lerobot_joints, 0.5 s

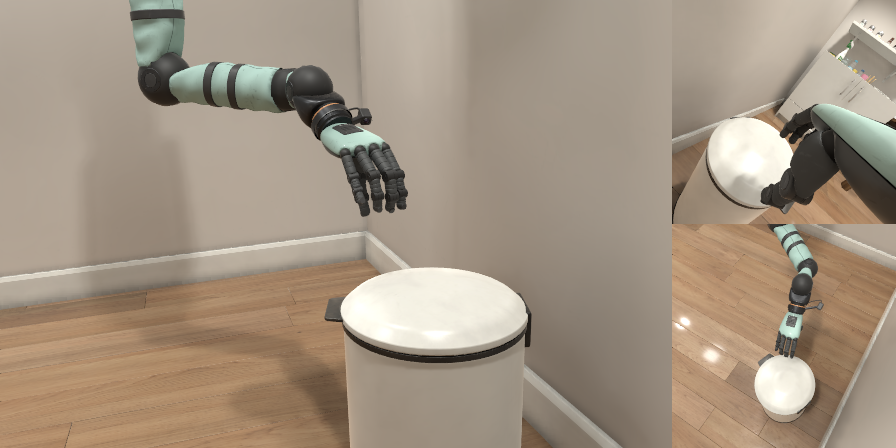R joints -49 -8 101 43 -38 0, 394 217 478, 29 5 -96, 95 10 29, 73, tips 15 2 124, 24 90 126, 5 90 125, -15 91 122, -37 89 109. Torso joints 80. Base. Camera 1151 -156 688, -89 36 -27, 38 92 -5
{"j1.pos": -48.9, "j2.pos": -8.5, "j3.pos": 100.7, "j4.pos": 42.7, "j5.pos": -37.5, "j6.pos": -0.2, "grip.pos": 76, "thumb_x.pos": 15.3, "thumb_y.pos": 1.8, "thumb_z.pos": 124.3, "index_x.pos": 24.4, "index_y.pos": 90.0, "index_z.pos": 125.7, "middle_x.pos": 5.0, "middle_y.pos": 90.3, "middle_z.pos": 125.3, "ring_x.pos": -14.7, "ring_y.pos": 90.7, "ring_z.pos": 121.7, "little_x.pos": -36.8, "little_y.pos": 88.7, "little_z.pos": 109.1, "t1.pos": 80.1, "forward.pos": 0.0, "left.pos": 0.0, "turn_left.pos": 0.0}

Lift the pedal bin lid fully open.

{"j1.pos": -21.2, "j2.pos": -16.1, "j3.pos": 86.2, "j4.pos": 7.0, "j5.pos": 2.0, "j6.pos": 4.0, "grip.pos": 71, "thumb_x.pos": 15.2, "thumb_y.pos": 5.5, "thumb_z.pos": 124.2, "index_x.pos": 24.4, "index_y.pos": 89.9, "index_z.pos": 125.2, "middle_x.pos": 5.0, "middle_y.pos": 88.6, "middle_z.pos": 125.3, "ring_x.pos": -14.7, "ring_y.pos": 88.2, "ring_z.pos": 121.7, "little_x.pos": -36.8, "little_y.pos": 88.7, "little_z.pos": 109.1, "t1.pos": 80.1, "forward.pos": -0.1, "left.pos": 0.1, "turn_left.pos": 0.0}
